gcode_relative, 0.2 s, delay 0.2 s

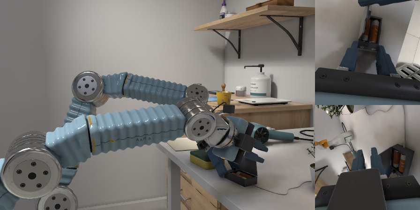R 593 359 77, 44 76 -47, -24 -41 -88, 17. L 516 380 20, 55 -34 -76, -53 -85 0, 40. Camera 730 -401 290, -48 87 -13, 88 48 -1

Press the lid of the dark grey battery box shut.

T1 G91 G1 X-4.9 Y-6.9 Z-10.2 A-3.2 B1.7 C0.0 S17.4
T2 G91 G1 X0.0 Y0.0 Z0.0 A0.0 B0.0 C0.0 S29.7
